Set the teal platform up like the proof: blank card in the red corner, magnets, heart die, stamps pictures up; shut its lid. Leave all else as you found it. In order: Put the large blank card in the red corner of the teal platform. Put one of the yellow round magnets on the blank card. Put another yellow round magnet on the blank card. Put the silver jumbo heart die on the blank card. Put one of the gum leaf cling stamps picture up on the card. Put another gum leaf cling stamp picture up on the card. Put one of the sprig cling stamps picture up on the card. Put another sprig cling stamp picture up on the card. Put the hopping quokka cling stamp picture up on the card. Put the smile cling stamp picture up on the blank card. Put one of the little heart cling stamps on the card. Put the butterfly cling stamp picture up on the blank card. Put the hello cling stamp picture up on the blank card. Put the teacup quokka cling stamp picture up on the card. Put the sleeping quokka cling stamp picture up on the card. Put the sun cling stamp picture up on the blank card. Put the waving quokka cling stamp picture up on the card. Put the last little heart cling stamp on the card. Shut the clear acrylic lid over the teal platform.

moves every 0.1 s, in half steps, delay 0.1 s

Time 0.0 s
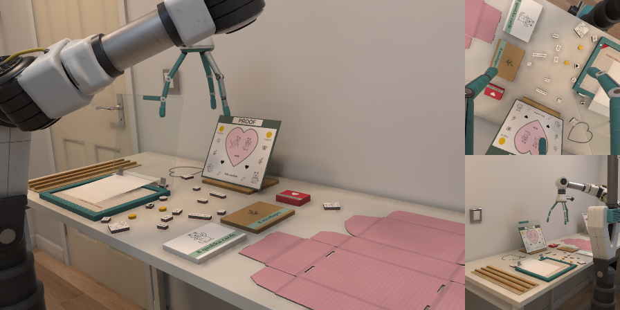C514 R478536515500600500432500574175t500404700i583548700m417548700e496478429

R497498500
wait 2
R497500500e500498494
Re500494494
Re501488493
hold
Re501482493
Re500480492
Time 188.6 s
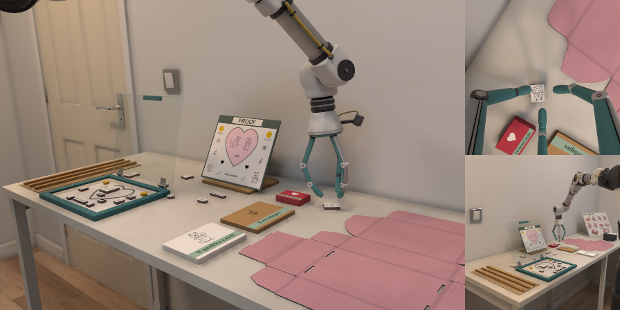C514 R558588500512599490446498416046t500470699i525514700m475515699e490453475

R496498502494428489500
R496498502491428489500
R496498502489428488500
R497498503487428488500
R496498502487428488500
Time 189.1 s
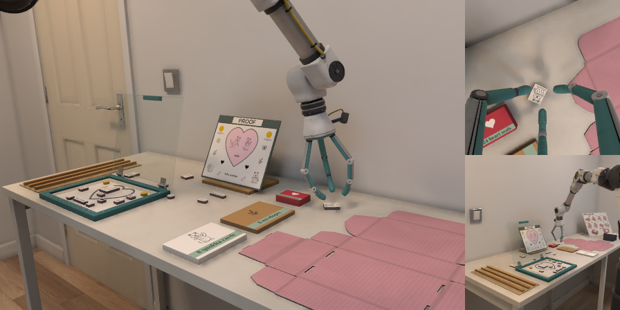C514 R559589501524597494495495400046t500470699i526514700m474515700e490448473

R496502502484430488500
R496514502485442489500
R500526503488454492500
R499534501493472493500
R500534500
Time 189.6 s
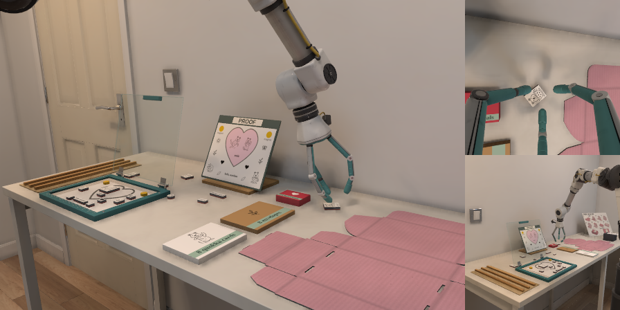C514 R560591502533594497537484408046t500470699i526514700m474515700e490450474

hold
R497510500500500500500
hold
hold
hold
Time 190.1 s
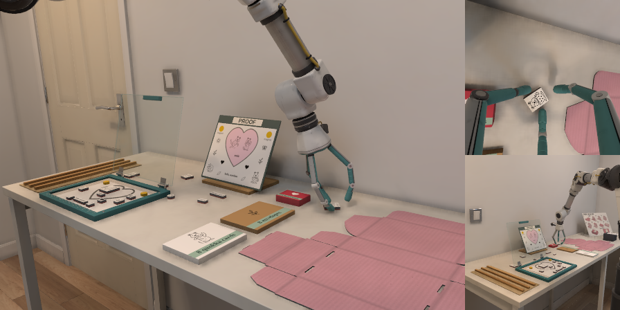C514 R560596502534594497540483410046t500470699i526514700m474515700e490453474

hold
R496498499t500505501i495497500m505497500
R496500499t500510501
R496502499t500505500i495497500
Rt500505500i495498500m505497500
Rt500504498i495497498m506496498
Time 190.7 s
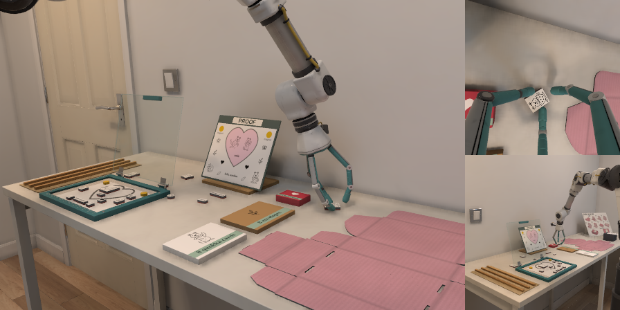C514 R560596502534594497540483410034t500477700i519511700m479513700e490453474

Rt500508498i492495497m509494497
R496502499m508493497
Rt500508498i495498498m507492497
Ri498499499m507491497
Ri499500500
hold
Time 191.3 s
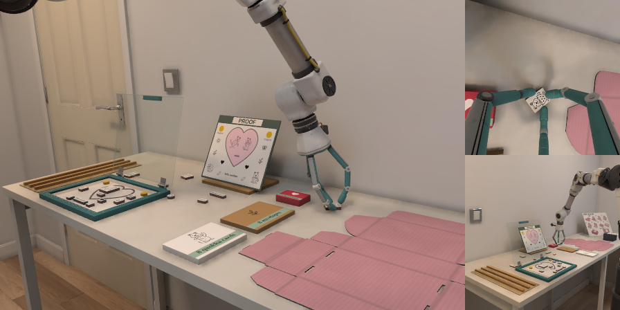C514 R560596502534594497540483410025t500479699i511506696m481514699e490454474

R496496499m506490498
R494484497
R490466499
R476436500t500504499i503501501m504492498
R453414504497502503500i504502501e491430484
R414420506492506512500
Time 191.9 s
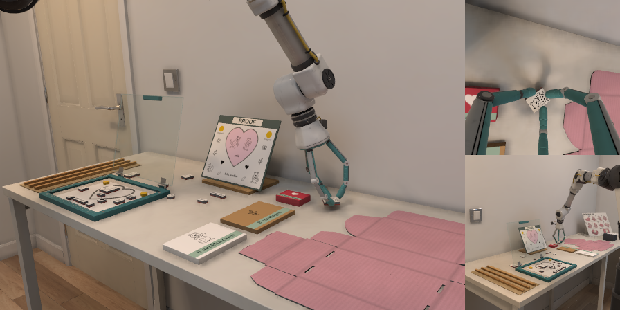C514 R557589502534594497540483410027t500479699i513507697m480513700e489445473

R377440511485510519500
R350468511482514526500
R341486513477516528500
R339494511476518530500t500505499i498499500m506492497
R338498510476516530500t500506499m507491497
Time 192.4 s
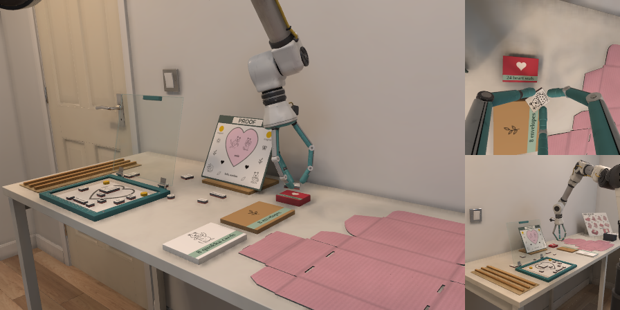C514 R532582504520597485535479409028t500479699i514508698m480513700e486435475

R338498510477516528500i497498499m508491497
R336498509480514525500i499499500m507492498
R336498506485512519500t500505499i501500500m506492498
R334498502491512516500t500504499i502502501m504493498
R334498499495510512500t500505499
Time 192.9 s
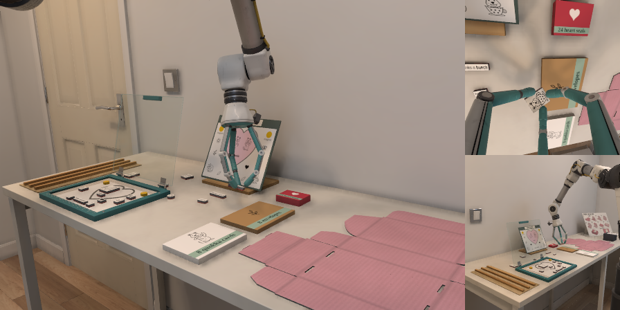C514 R497582505501596471530472409027t500478700i512507697m480513699e485434480

R333498500496510510500
R333498500498508509500
R333498500498508509500
R333498497498508509500
R333498497497508506500
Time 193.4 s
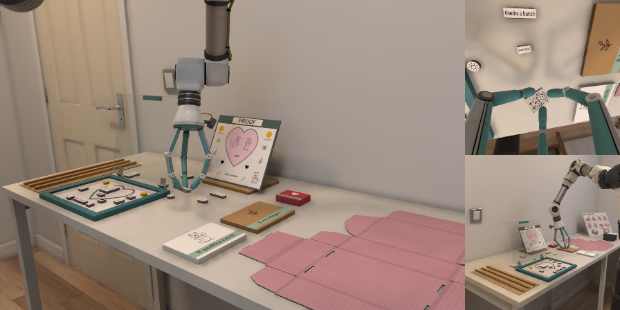C514 R463582505493595469526471408028t500478700i513508698m479512699e484435484

R334498499497512506500
R336498500496522502500
R353496505494548495500
R373496510492576485500
R406496512489598477500
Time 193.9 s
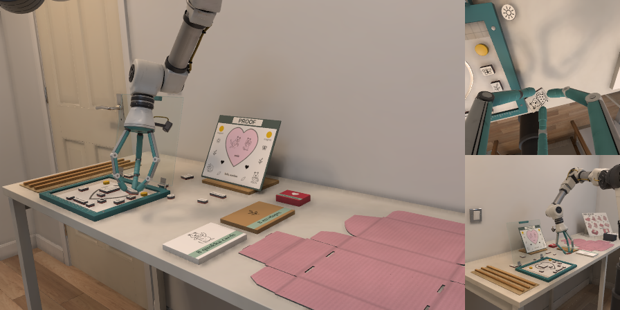C514 R428581506486594468504468405028t500478700i513508698m479512699e487452487

R433496512487608472500
R453496514484612470500
R460496515483614471500m506494498
R463496515483616471500i499499500m507493498
R463496515483616471500t500506498i498498499m508492497
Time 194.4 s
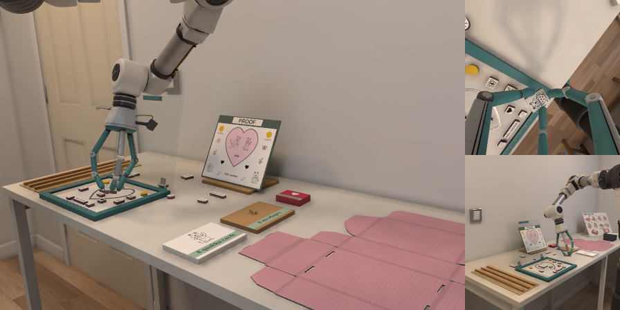C514 R417581510481594471431466436028t500478700i513508698m480513699e488463486

R463496515480614471500t500507498i497498499m509491497
R463498515479612473500
R462508512479606476500
R465520509482594478500m508491497
R472532501488566484500
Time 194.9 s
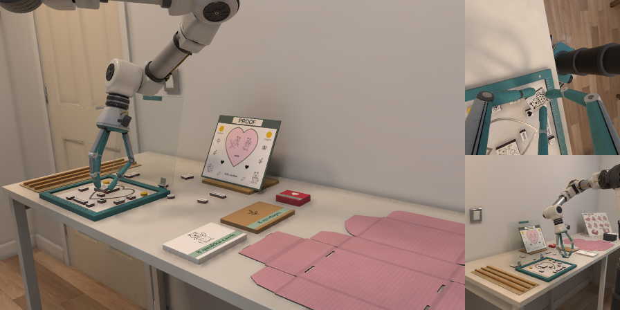C514 R409582513477594474403479508025t500479699i511506697m480513699e488472485

R480538495
R488528495498514496500t500505499i502501501m505493498
Rt500504499i503502501
hold
hold
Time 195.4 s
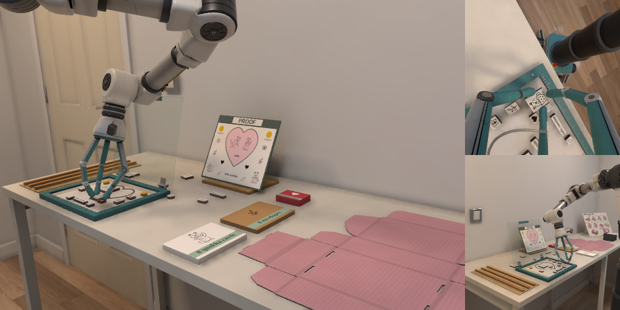C514 R407587513477594475404483524028t500478699i513508698m480513699e487480484

hold
hold
hold
R500500497
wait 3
R498508496500502500500
R500518494
R498526493
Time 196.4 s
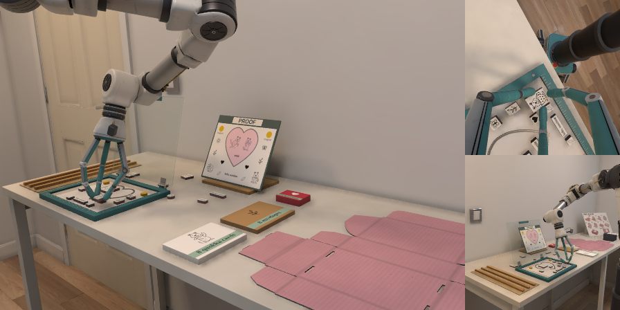C514 R407588513477594475404483524028t500478699i513508698m480513699e487480484

R500526494
R498520496
R497514497
R497506497
hold
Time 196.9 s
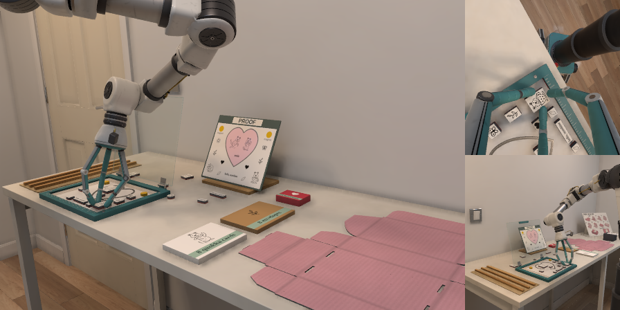C514 R407593512477594475405483524028t500478699i513508698m480513699e487484483

hold
R499498499t500504499m503495499
Rt500501500m501498500
Rt500499500m499500500
Rt500498500i501501500m499500500
Rt500498500i502501500m499501500
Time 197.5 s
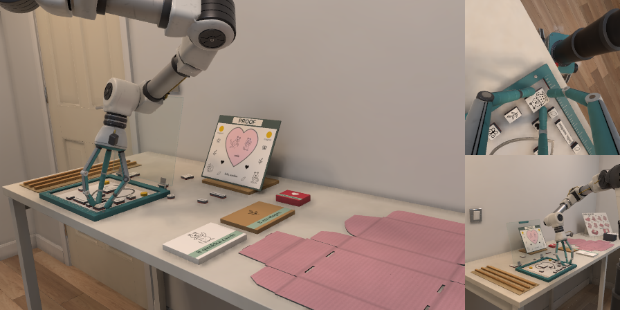C514 R407593512477594475405483524030t500477700i514508698m479514700e487483483

Rt500498500i503502500m498501500
Rt500497500i503502500m497502500
Rt500498500i506503501m499500500
Ri506503501
hold
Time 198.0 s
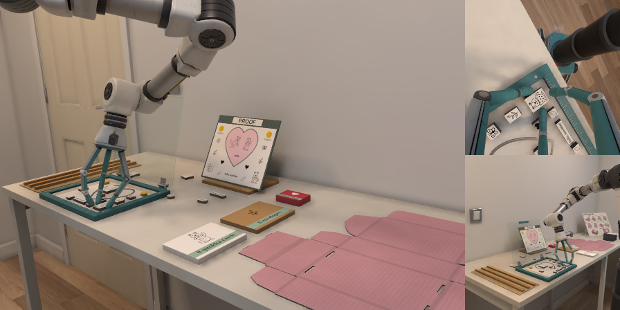C514 R407593512477594475405483524038t500474700i519511699m476515700e487483483

hold
hold
R499496499
R499482499
R504466501
R529444507500502500500m500499500
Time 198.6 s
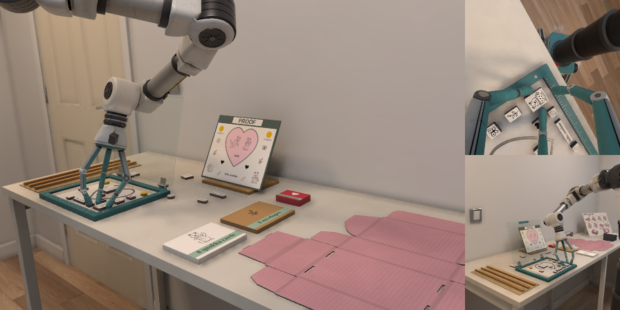C514 R408591513477594475405483524040t500474700i522513699m477514700e487481483

R560434514499506499500
R601442516498510496500i501501501
R634460516500514494500e488314519
R658474516500518494500i501500500
R668480517500520494500
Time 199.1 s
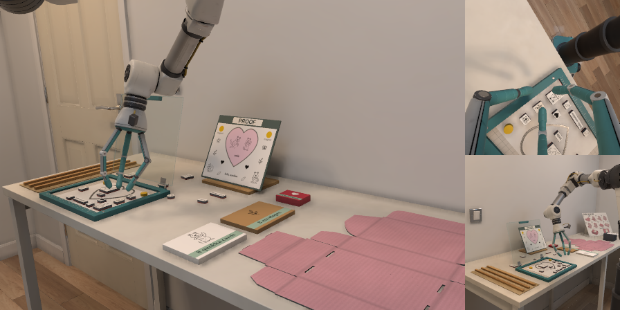C514 R428582515477594475406485531041t500474700i523514700m477513700e487449487

R671480519500518494500
R666482525501512496500
R648482545504498498500
R624486566507482501500
R593490591510464507500
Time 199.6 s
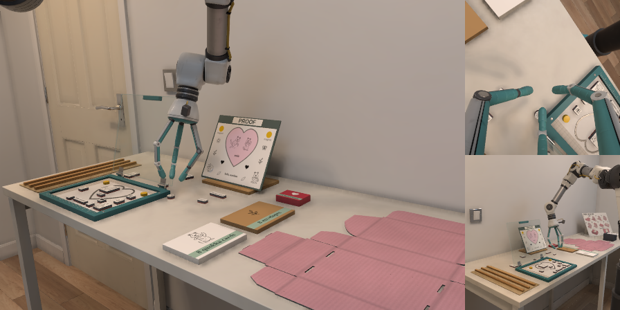C514 R461578523478595478407487535041t500474700i523513699m477513700e485438484

R565492610512450511500
R546494622515442513500
R534492627515436513500
R514490625518430513500
R492486622521426513500
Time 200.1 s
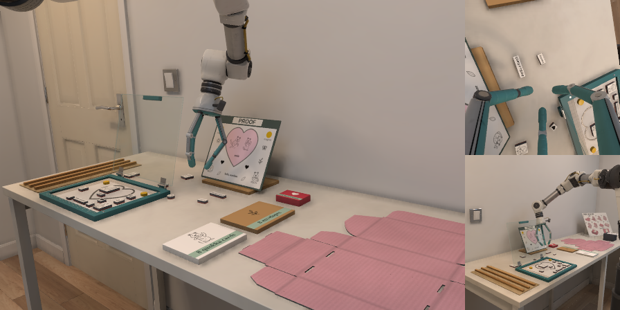C514 R472577548478595478403476494041t500474700i523513699m477513700e488463486

R458484610523422510500e474648538
R429484600526424507500
R417496595528434496500
R424516596530450484500
R448542593531474474500
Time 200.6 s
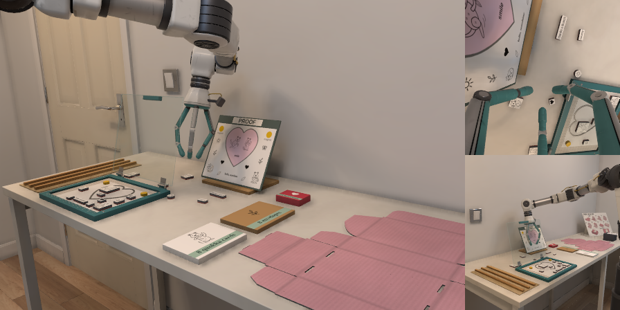C514 R461577570485598485419479445041t500474700i523513699m477513700e483486494

R472558588531492471500
R488560564524502476500
R495552539516504485500
R498532514
hold
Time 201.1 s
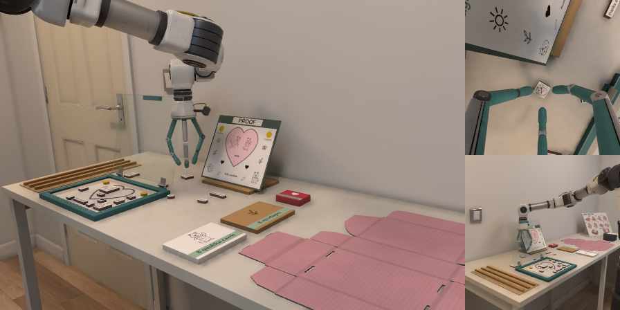C514 R458588584499600499419499441041t500474700i523513699m477513700e478495499

hold
R499498499501500499500
hold
hold
hold
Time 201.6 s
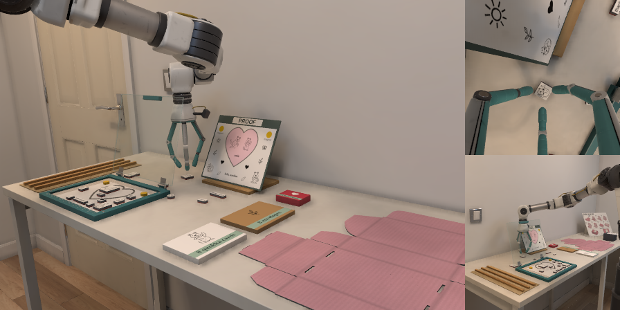C514 R459589584500600500419500441041t500474700i523513699m477513700e477495499

R498504496t500496500i503502500m497502500
R498512496
R498526496
R497532497
R497534497
R497528497
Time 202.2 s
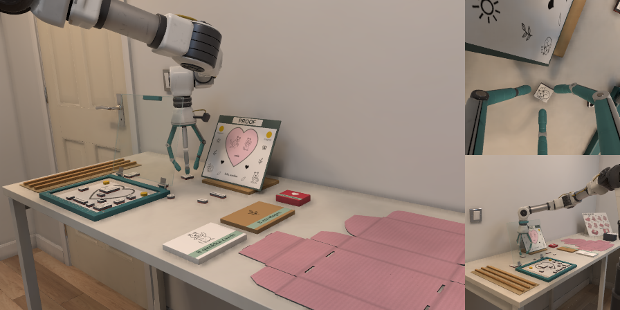C514 R459593584500600500419500441048t500470700i526515699m474515700e476497499

R498516496
R498506496
hold
hold
hold
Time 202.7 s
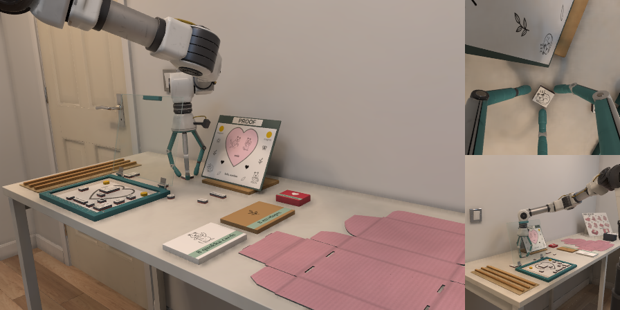C514 R458597584500600500419500441048t500470700i526515699m474515700e476498499

R499498499t500505500i496498500m505497500
hold
Rt500505500i496498500m505497500
Rt500505500i496498500m505497500
Rt500505500i496498500m505497500
Rt500505500i499500500m501500500
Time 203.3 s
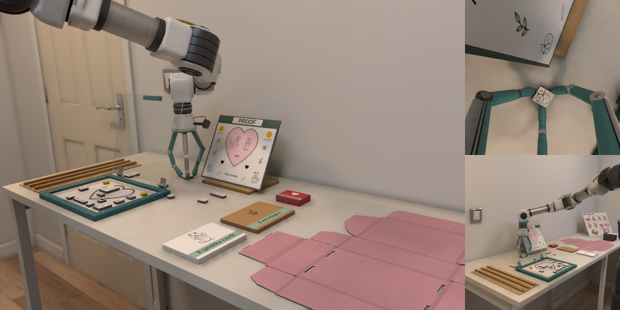C514 R459597584500600500419500441034t500478700i522512700m480511700e476498499

Rt500505500i500501500
Rt500501500
Rt500503499i493495498m509495497
R498496496t500504498i490493497m511493496
R498482496t500505498i491495497m509495497
